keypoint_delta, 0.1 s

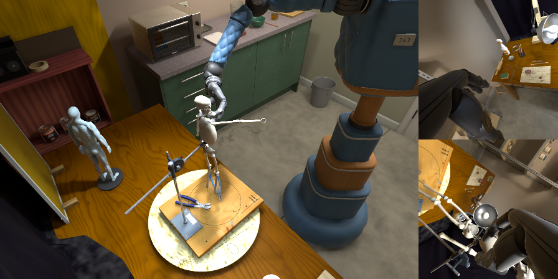R -50 603 740, -59 19 -78, 80 22 -56, 7, tips 23 27 124, 25 67 125, 6 34 90, -14 67 121. L 697 379 594, 0 100 0, 8 0 100, 96, tips 17 13 122, 29 -106 123, 6 -107 125, -18 -107 121. Camera 1812, -4 70 72, 100 6 0

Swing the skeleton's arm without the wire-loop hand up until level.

R496508501504493495497492500t500500500i500500499m500500500r500500500 L500500500
